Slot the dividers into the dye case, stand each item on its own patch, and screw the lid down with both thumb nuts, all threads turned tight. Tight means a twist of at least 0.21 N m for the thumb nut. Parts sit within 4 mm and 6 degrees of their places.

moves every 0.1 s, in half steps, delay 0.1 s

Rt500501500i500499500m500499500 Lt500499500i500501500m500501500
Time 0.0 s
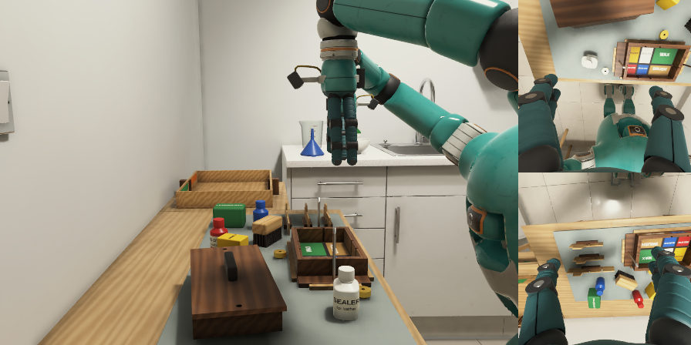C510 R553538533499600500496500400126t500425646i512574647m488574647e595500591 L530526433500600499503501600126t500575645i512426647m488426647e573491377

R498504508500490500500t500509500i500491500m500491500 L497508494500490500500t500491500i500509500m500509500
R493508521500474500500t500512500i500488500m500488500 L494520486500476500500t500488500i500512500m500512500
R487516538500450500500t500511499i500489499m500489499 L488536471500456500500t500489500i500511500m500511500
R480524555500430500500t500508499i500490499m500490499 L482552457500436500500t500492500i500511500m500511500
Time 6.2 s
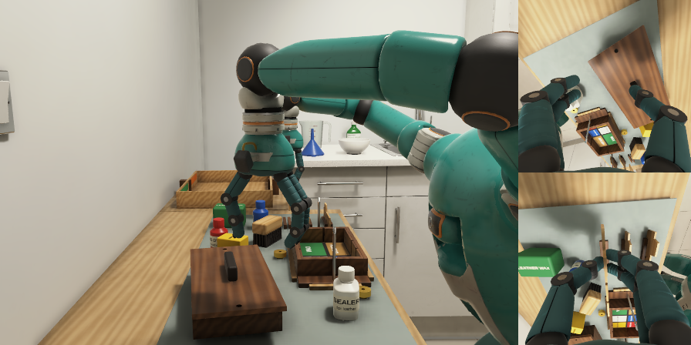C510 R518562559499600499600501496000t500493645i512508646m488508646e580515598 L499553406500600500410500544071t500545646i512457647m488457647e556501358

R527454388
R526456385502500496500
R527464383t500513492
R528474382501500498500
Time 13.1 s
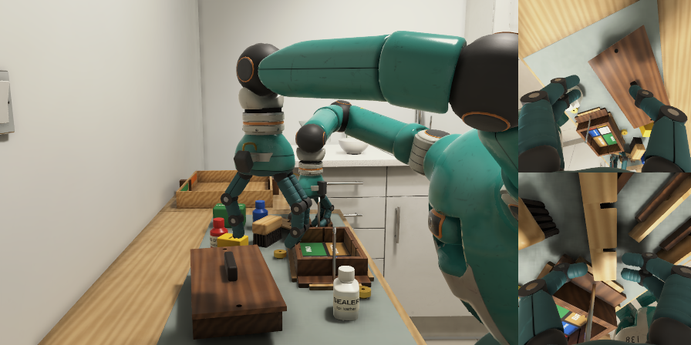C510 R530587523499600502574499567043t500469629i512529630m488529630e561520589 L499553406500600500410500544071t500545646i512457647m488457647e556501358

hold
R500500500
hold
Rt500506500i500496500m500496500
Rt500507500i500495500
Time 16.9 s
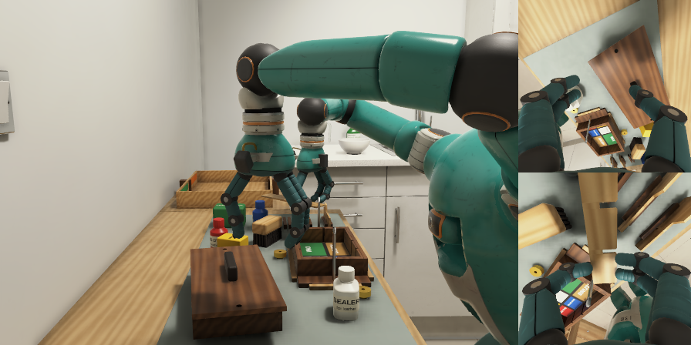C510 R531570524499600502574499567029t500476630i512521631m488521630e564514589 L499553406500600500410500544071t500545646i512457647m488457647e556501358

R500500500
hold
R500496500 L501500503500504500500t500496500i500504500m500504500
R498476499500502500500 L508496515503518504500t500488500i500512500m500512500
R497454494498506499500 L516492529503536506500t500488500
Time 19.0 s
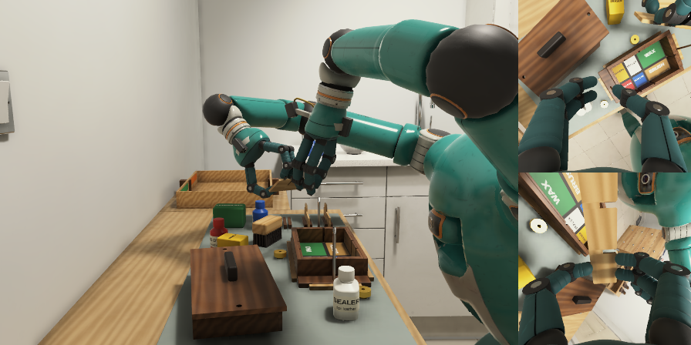C510 R510548477558566452561426471029t500476630i512521631m488521630e533521550 L520542445478596519557497582021t500520645i512482646m488482646e552498364

R492498480502510483500 L530486550491560522500
L527488548491560522500
L526486550490558524500e489484530
L526488550490558524500e489484533
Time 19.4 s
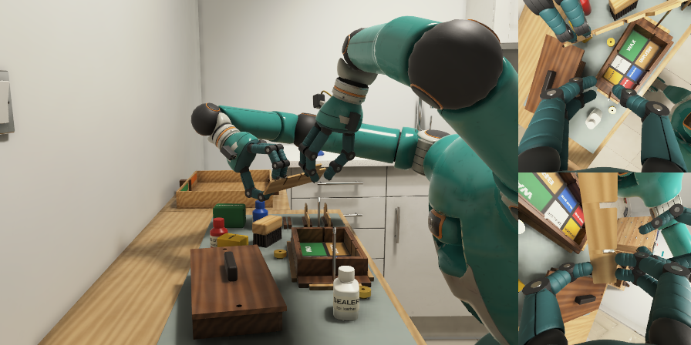C510 R507546470564555446541417463029t500476630i512521631m488521630e530527544 L526539456472593524587514548022t500520645i512481647m488481647e549496370

L523486551489558526500e488486536
L520488549487558525500e487490538
L517488550486556527500e488488539
L517488550485556528500
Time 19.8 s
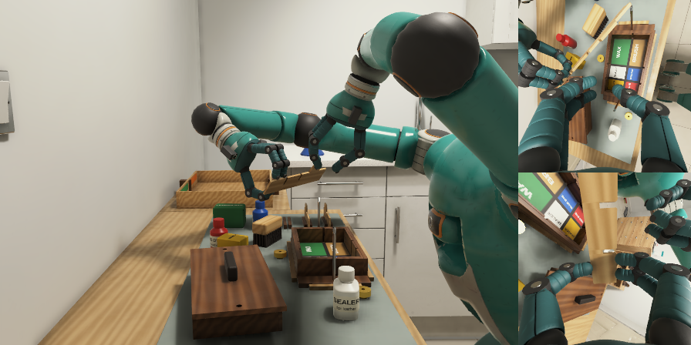C510 R507546470563555446542417463029t500476630i512521631m488521630e530526544 L532536468466589529594535500022t500520645i512481647m488481647e547493378

R500498500 L514486550485556528500
L511486549485554528500
L505490541487544525500
L501492532490534519500
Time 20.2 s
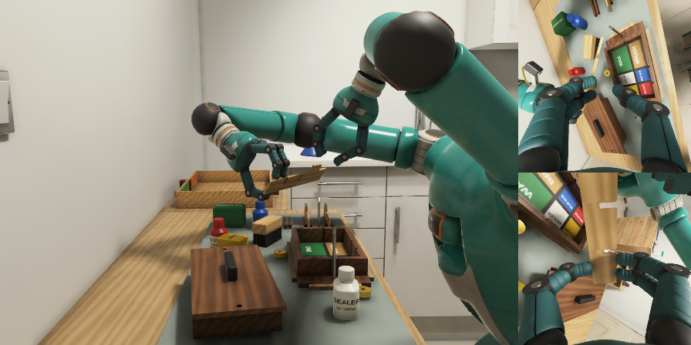C510 R507546470563556446542417463029t500476630i512521631m488521630e530526544 L534533479461585534576551459022t500520645i512481647m488481647e544491387

L499494520494520511500
hold
hold
hold
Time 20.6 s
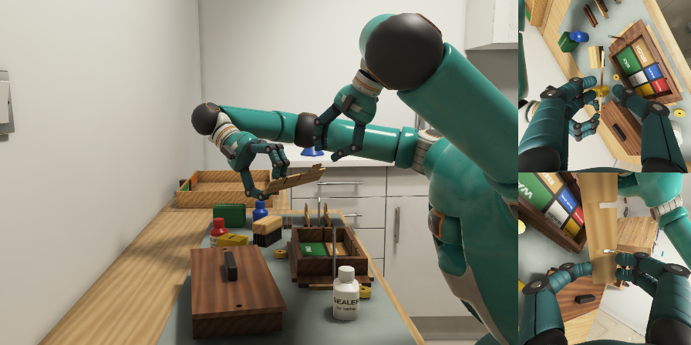C510 R507546470563556446542417463029t500476630i512521631m488521630e530526544 L534532484459584536563555445022t500520645i512481647m488481647e543491391

L490512506501500503500t500499499i500502499m500502499e500500500
L482524513503500506500t500493498i500506498m500506498
L480532517t500498499i500503499m500503499
L480534517t500493498i500506498m500506498
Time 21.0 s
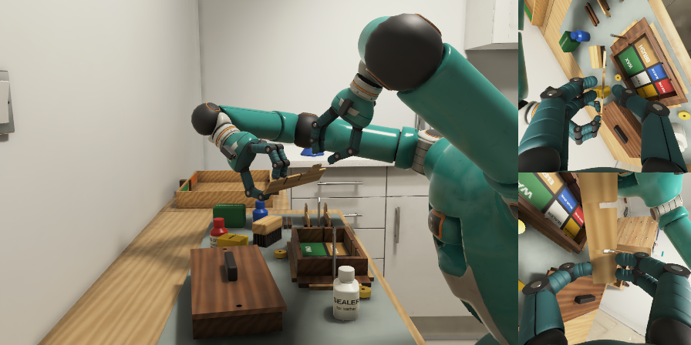C510 R507546470563556446542417463029t500476630i512521631m488521630e530526544 L532534485457582537562557446018t500518644i512483646m488483646e542491391

L481534515t500503502i500498501m500498501
L485528512t500498500i500502500m500502500
L494516508t500504502i500497502m500497502
L498506504t500502501i500498501m500498501
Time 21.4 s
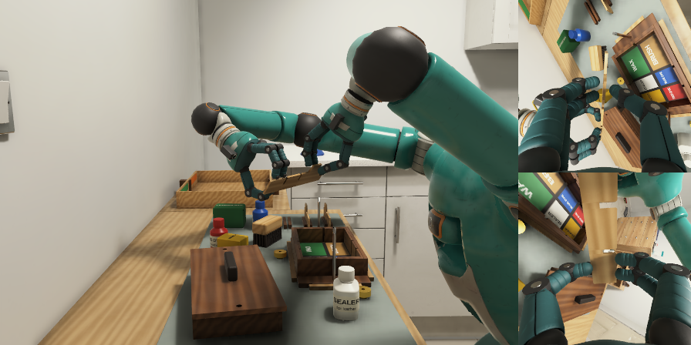C510 R507546470563556446542417463029t500476630i512521631m488521630e530526544 L529541488457582537562557446013t500516644i512485645m488485645e539494394

hold
hold
Lt500496500i500504500m500504500
L498502499t500495500i500505500m500505500
Lt500495500i500505500m500505500
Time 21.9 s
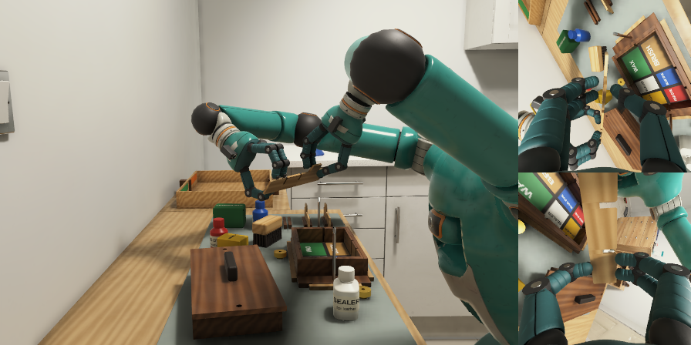C510 R507546470563556446542417463029t500476630i512521631m488521630e530526544 L528542489457582538562557446014t500516645i512485647m488485647e539495394

Lt500495500i500505500m500505500
Lt500495500i500505500m500505500
Lt500495500i500505500m500505500
Lt500495500i500505500m500505500
Lt500496498i500503498m500503498
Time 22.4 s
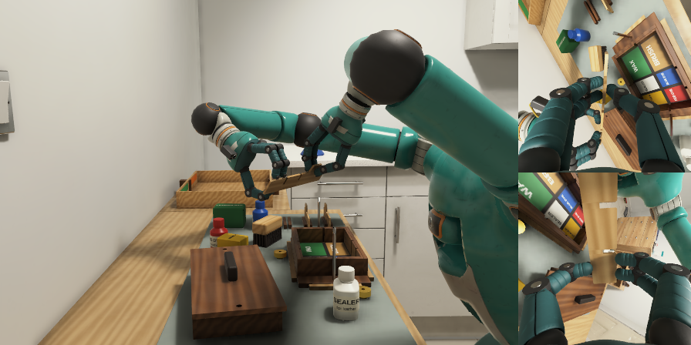C510 R507546470563556446542417463029t500476630i512521631m488521630e530526544 L528542489457582538562557446001t500509646i512491647m488491647e539495394

Rt500506497i500497499 Lt500488493i500509495m500509495
Lt500481489i500515492m500515492
Lt500480488i500516492m500516492
hold
Rt500504498i500497499m500497499 Lt500481490
Rt500501500i500499500m500499500
Rt500499500i500501500m500501500
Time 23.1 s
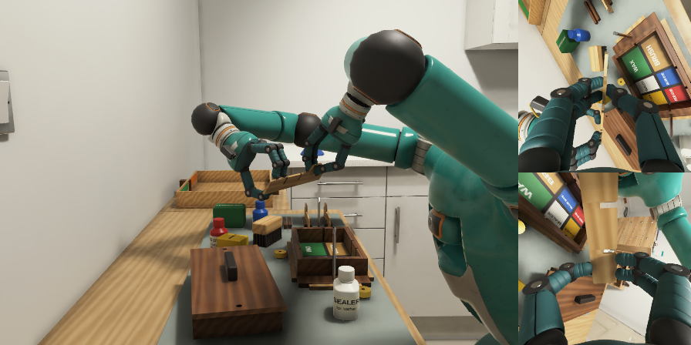C510 R507546470563555446542417463029t500476630i512521631m488521630e530526544 L528542489457582538562557446000t500508645i512492646m488492646e539495394

Rt500498500i500503500m500503500
Rt500496500i500504500m500504500
Rt500490501i500511501m500511501
Rt500492501
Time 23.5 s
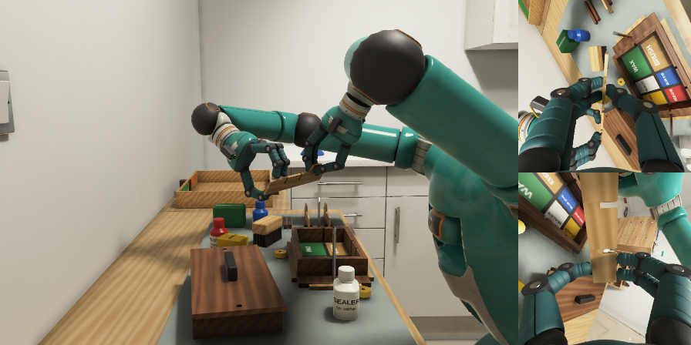C510 R507546470563555446542417463033t500474630i512524631m488524631e530526544 L528542489457582538562557446000t500508645i512492646m488492646e539495394

Rm500507501
hold
hold
hold
